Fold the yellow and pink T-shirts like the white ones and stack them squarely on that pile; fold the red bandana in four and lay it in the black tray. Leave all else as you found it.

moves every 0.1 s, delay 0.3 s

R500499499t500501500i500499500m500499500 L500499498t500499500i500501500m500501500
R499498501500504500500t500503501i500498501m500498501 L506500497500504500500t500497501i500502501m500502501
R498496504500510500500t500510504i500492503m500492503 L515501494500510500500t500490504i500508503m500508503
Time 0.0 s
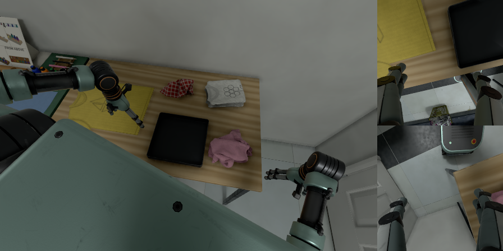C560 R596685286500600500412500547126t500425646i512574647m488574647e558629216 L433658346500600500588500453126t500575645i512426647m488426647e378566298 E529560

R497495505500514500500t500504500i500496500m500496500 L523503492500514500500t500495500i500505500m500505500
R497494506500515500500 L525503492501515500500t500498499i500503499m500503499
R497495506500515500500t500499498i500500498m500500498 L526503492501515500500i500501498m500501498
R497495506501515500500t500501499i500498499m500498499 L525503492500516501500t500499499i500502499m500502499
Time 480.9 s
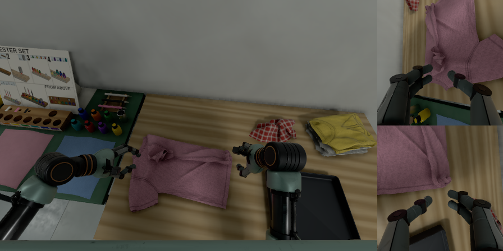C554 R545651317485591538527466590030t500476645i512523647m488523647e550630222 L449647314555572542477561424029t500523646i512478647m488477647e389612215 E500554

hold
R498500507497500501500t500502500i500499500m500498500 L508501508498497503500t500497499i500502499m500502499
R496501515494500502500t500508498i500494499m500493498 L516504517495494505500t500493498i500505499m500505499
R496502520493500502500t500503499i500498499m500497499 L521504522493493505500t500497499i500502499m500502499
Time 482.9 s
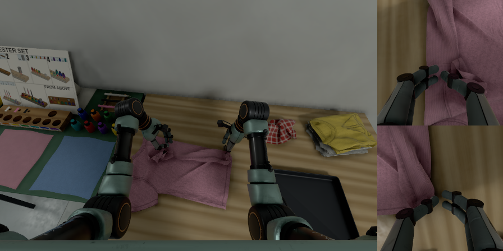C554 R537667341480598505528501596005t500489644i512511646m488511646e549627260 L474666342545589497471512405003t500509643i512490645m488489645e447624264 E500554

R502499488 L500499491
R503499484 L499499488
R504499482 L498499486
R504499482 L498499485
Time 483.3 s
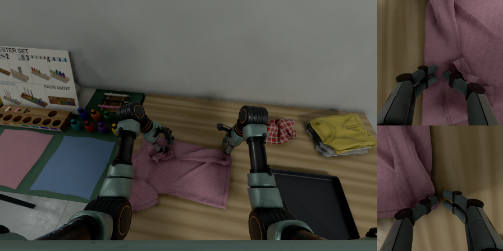C554 R537671339480598505528500596010t500486645i512513647m488513647e550627258 L475670342545589499472514405009t500514645i512487646m488487647e448625263 E500554

R503499485 L499500485
R503499487 L499500486
R502500489500500500500 L499500486
R502499491 L499499486
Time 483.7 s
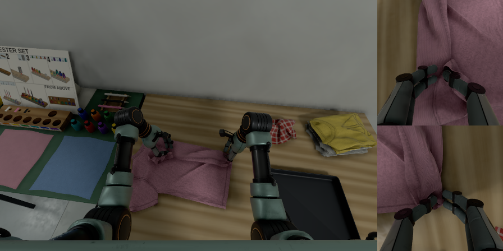C554 R539670333480598506528500596010t500486645i512513647m488513647e550629252 L475670337545589500472514405010t500514646i512487646m488487647e448627258 E500554

R502500492 L499500485
R502499493 L499500485
R501500493 L500500485
R501499492 L500499485
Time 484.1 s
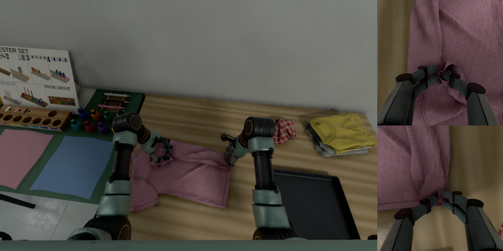C554 R540671329480598506528500596010t500486645i512513647m488513647e551630248 L474670331545589500472514405010t500514646i512487646m488487647e448628253 E500554

R501499492 L499500485
R502499492 L499500485
R501500492 L499500485
R501500492 L500499485500500499500
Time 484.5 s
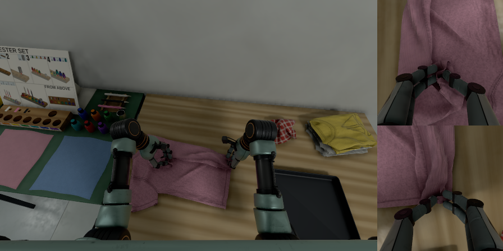C554 R540671326480598506528500596010t500486645i512513647m488513647e552631245 L474671325545589500472514405010t500514646i512487646m488487647e449630247 E500554

R501499492 L500500484499500499500
R501499492 L500500485
R501499491 L500500485499501499500
R502500491 L500499486
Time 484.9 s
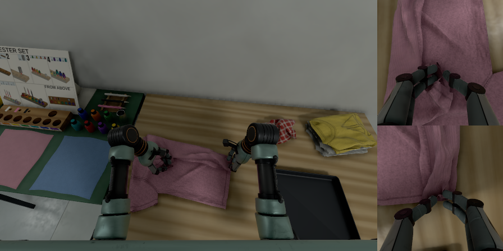C554 R541671323480598506528500596010t500486645i512513647m488513647e552631242 L474671319546589500472514405010t500514646i512487646m488487647e449630241 E500554

R502499491 L500499486501500498500
R503498492501500500500 L499498488
R503494491502500501500 L497494489502500498500
R504489491503501502500 L497488490503500498500
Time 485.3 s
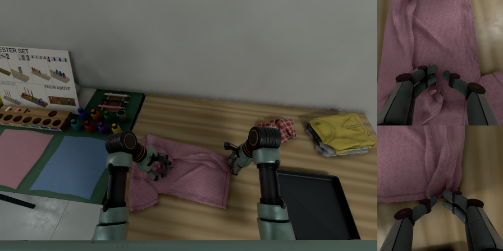C554 R542671320480598506528500596010t500486645i512513647m488513647e553631239 L474671314547588498471513405010t500514646i512487646m488487647e449631236 E500554

R505484491504501502500 L495481490504500497500
R507479491505500503500 L494475491504500497500
R507475490505500504500 L493470493504500497500
R507472491505499504500 L492467493504501496500
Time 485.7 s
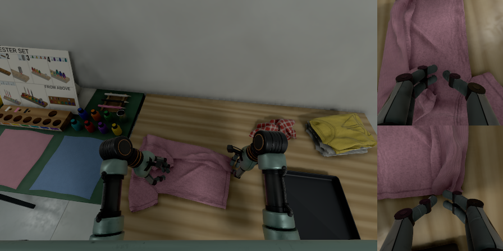C554 R543668316479597509529497596010t500486645i512513647m488513647e555632235 L473668309550587502472518406010t500514646i512487646m488487647e448631230 E500554

R505479493504498503500 L494475495503502497500
R502489496 L497488497
hold
hold
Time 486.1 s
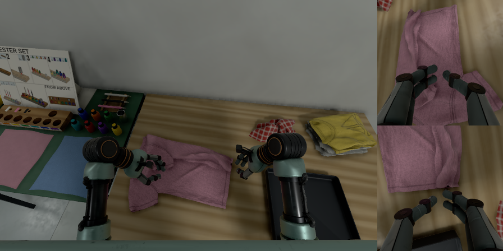C554 R546658313474595516529492595010t500486645i512513647m488513647e565631230 L470655306554584507473525407010t500514646i512487646m488487647e441631227 E500554

hold
B499498501
L500499499 B497493505
L500499499501500500500 B493486511
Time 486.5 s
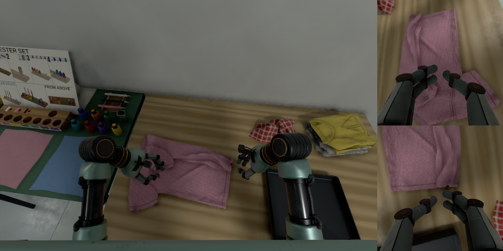C554 R546656313473595517528491596010t500486645i512513647m488513647e568631230 L470654306554584506472525407010t500514646i512487646m488487647e439631227 E500554

B489478517
B486470523
B483464527
B480458532
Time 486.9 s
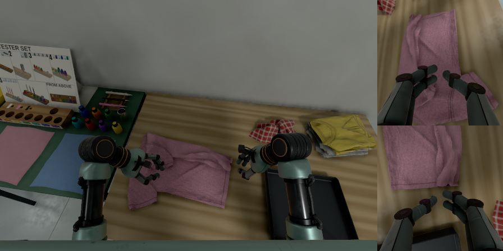C554 R547656312473595517528491596010t500486645i512513647m488513647e568631229 L470654306555584507472526408010t500514646i512487646m488487647e439631228 E500554

B478453536
B477447540
B475443543
B473440546
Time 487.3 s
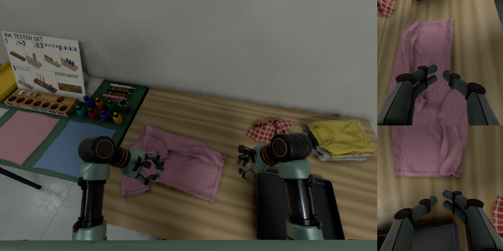C554 R546656313473595517528491596010t500486645i512513647m488513647e566631230 L470654306554584507472526408010t500514646i512487646m488487647e437631229 E500554

B471435549
B471434550
B470431552
B470433551
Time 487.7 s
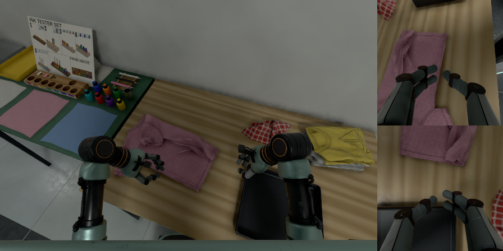C554 R547656313473595517528491596010t500486645i512513647m488513647e569631229 L470654306554584507472526408010t500514646i512487646m488487647e439631227 E500554

B470433551
B470433552
B472435550
B473440545
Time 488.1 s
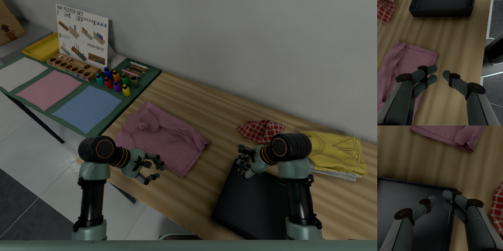C554 R546656313473595517528491596010t500486645i512513647m488513647e565631231 L470654306554584507472526408010t500514646i512487646m488487647e435631231 E500554

B474442544
B476446541
B479453536
B480458532
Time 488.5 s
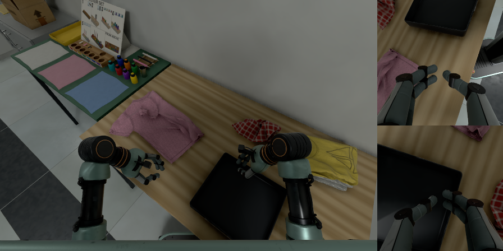C554 R546656313473595517528491596010t500486645i512513647m488513647e568631230 L470654307554584507472526408010t500514646i512487646m488487647e438632228 E500554

B483464528
B486471522
B489478517
B493485512
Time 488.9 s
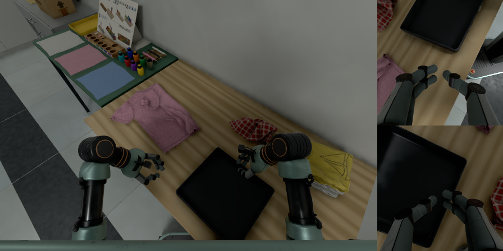C554 R546656313473595517528491596010t500486645i512513647m488513647e568631230 L469654306554584507472526408010t500514646i512487646m488487647e438632227 E500554

B497492506
hold
hold
hold
